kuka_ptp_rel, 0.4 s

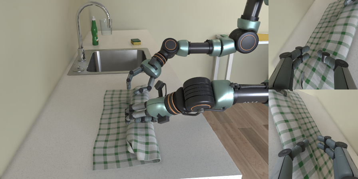R joints 1 -2 90 39 -48 0, 586 -116 67, 68 48 -55, 73 -43 53, 20, tips 0 -19 146, 12 18 146, -12 18 146. L joints 3 -1 87 40 -48 -1, 595 115 68, 67 -49 -56, -74 -42 -53, 21, tips 0 20 146, 12 -18 147, -12 -18 147. Torso joints 902. Base. Camera 618 749 453, -4 -91 -41, -100 5 -2

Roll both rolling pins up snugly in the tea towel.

R: PTP_REL {A1 -0.14, A2 -1.33, A3 0.94, A4 -4.90, A5 -0.56, A6 0.44}
L: PTP_REL {A1 0.66, A2 -0.98, A3 -0.33, A4 -3.56, A5 -0.10, A6 -0.74}
L: GRIP(20.4)
